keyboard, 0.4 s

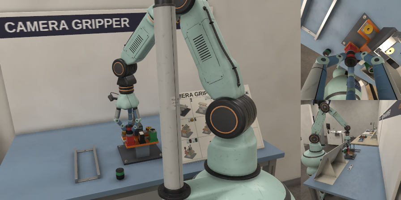R -104 417 970, 0 100 0, 90 0 43, 25, tips 0 -20 146, 18 10 146, -18 11 146. Base. Camera 574, -1 30 95, 100 4 0

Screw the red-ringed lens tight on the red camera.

> e44 x14
